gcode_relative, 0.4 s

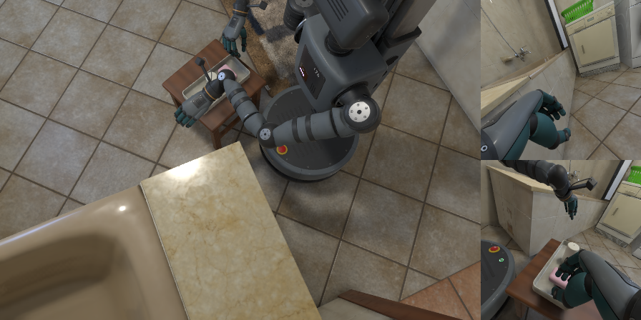R 189 -346 434, -6 37 -93, 90 42 11, 20, tips 15 29 124, 21 64 126, 4 64 125, -13 65 121, -27 66 109. L 500 -157 476, 43 -15 -89, -85 -40 -34, 25, tips 15 -27 125, 21 -67 125, 4 -67 125, -13 -67 122, -28 -69 109. Camera 508 394 1576, -11 -27 -96, -92 40 0

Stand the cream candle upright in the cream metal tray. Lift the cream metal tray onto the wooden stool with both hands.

T1 G91 G1 X-0.1 Y0.5 Z19.6 A0.0 B0.0 C0.0 S19.9
T2 G91 G1 X0.1 Y0.6 Z19.9 A0.0 B0.0 C0.0 S24.7
